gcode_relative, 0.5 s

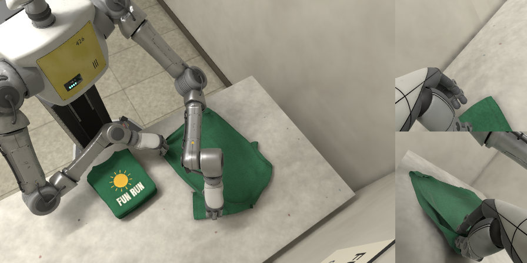R 421 36 36, 22 15 -96, 79 55 26, 0, tips 20 56 130, 25 65 137, 5 58 134, -11 54 132. L 734 -52 70, -1 0 -100, -71 71 1, 32, tips 15 -27 134, 25 -76 135, 7 -75 135, -11 -76 131. Base. Camera 817 -301 1165, -25 39 -89, 81 58 3

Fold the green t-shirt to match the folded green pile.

T2 G91 G1 X6.2 Y-9.2 Z-33.3 A0.0 B0.0 C0.0 S32.9
